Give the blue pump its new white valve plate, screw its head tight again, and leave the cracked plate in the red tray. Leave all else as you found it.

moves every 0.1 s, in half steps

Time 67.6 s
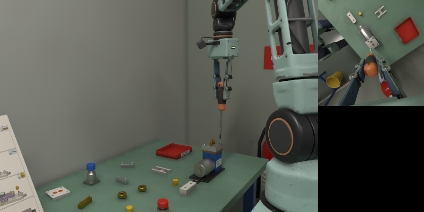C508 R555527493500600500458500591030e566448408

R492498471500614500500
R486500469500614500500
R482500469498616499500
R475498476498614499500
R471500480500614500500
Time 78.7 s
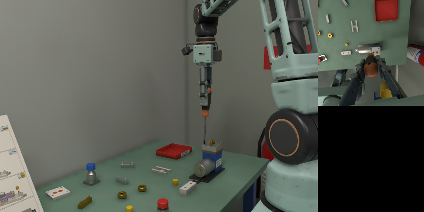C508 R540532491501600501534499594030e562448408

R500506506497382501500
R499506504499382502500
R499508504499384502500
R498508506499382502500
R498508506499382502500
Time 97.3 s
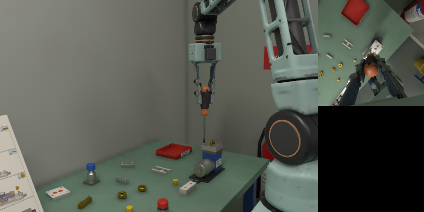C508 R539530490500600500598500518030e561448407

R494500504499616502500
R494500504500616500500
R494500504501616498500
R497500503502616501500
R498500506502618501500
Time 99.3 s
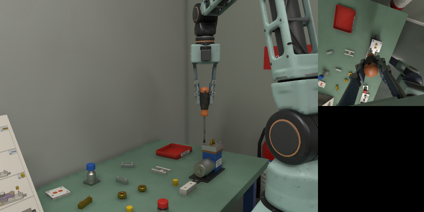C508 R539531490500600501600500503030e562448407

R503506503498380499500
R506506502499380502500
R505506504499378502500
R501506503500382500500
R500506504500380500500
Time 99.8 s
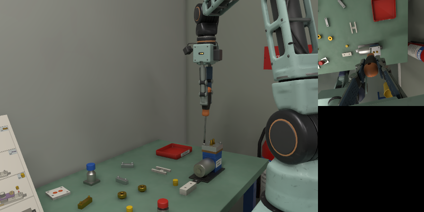C508 R540531491500600500550500587030e563448408

R502506505499380502500
R499506508497380501500
R495506507498380499500
R494506504500380500500
R496506505499382502500
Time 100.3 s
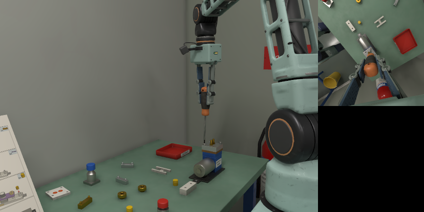C508 R540531493501600500435500576030e564448410

R496506505499380502500
R496506505499388502500
R497506503499430502500
hold
R497506501500494500500
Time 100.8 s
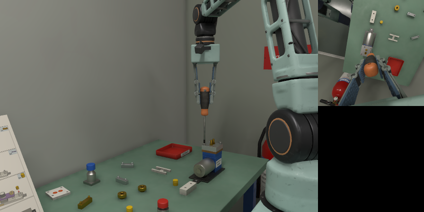C508 R540531494500600500401500511030e564449411

hold
hold
R500498500
R500488500
R500476500
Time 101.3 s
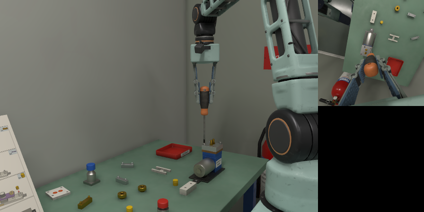C508 R539530494500600500401500510030e564449411

R497470501499502502500
R490480498499508502500
R471494498498516499500
R445504494496532500500
R424510492493552502500
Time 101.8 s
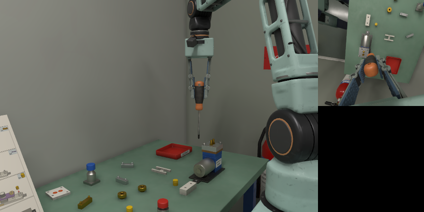C508 R533526493499600498403500524030e563449412

R414516495490566505500
R410522496489574506500
R409526493490580509500
R410526489494580511500
R409526491494580511500
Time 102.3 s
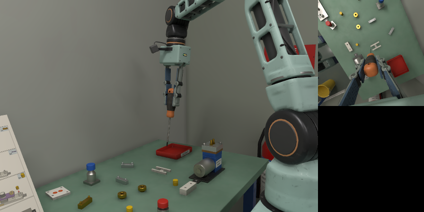C508 R508532491490599493441500581030e555453419

R410528494494580511500
R410530494498580512500
R411528492499580513500
R413530493501580513500
R416534496501578513500
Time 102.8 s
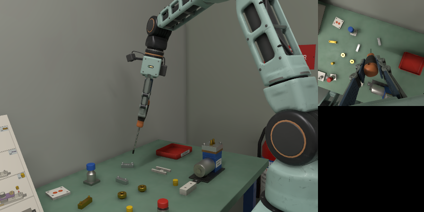C508 R486540489478598501506500600030e548453417

R417538494504574512500
R423542494505564510505
R440546494504544506500
R461550496503524503500
R488546498499510502500
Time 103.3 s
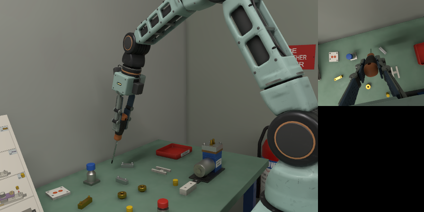C508 R466553488476595518559499581031e539456415

R505542491498504499500
R525536484495500496500
R537538469495498492500
R548542465492500488500
R547550462490500486500
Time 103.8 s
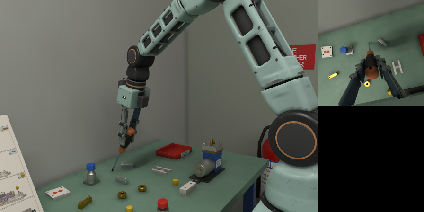C508 R473564482480597515560500580031e539456415

R544550468489500485500
R544554470490500488500
R538560474490500488500
R533564476490500488500
R522564481490500486500
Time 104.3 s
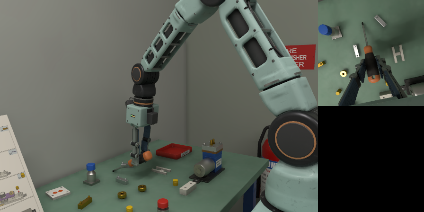C508 R484579474491599506560500580031e536458417

R518560486492500488500
R512548492493500491500
R510536495494500493500
R504524495498500495500
R501514496499500497517
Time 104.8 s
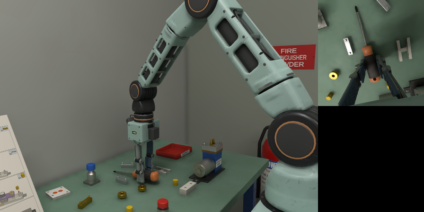C508 R487591472499600501560500580031e530463422

R500506500
hold
hold
hold
hold
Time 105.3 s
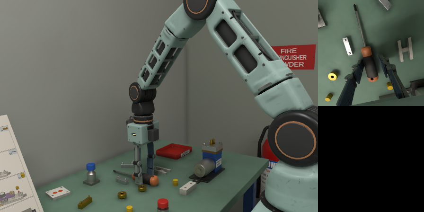C508 R487592471500600500560500580048e530464423

R500486500
R500468500
R501452498
R502446501498500499524
R509454504
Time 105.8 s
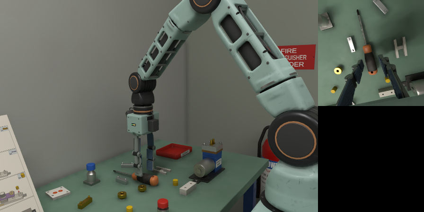C508 R487583471500600500560500580048e533460420

R521466508
R539464515
R556454521
R572452525
R579456528
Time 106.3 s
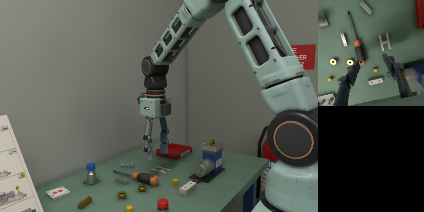C508 R497573475499600500560501580072e543455416

R585462530501498498500
R589466532
R587470531
R589470532
R592474533
